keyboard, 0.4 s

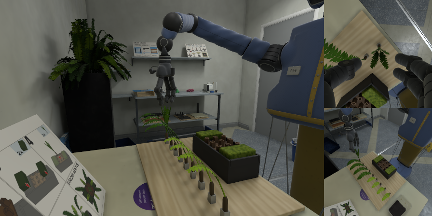R 14 108 790, -1 100 0, 49 0 87, 61, tips 0 -42 177, 15 41 178, -15 41 178. Base. Camera 1132, 0 19 98, 100 2 0

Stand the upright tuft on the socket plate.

> d1 f22 x6 thumb 0 4 0 index 0 -3 0 middle 0 -3 0
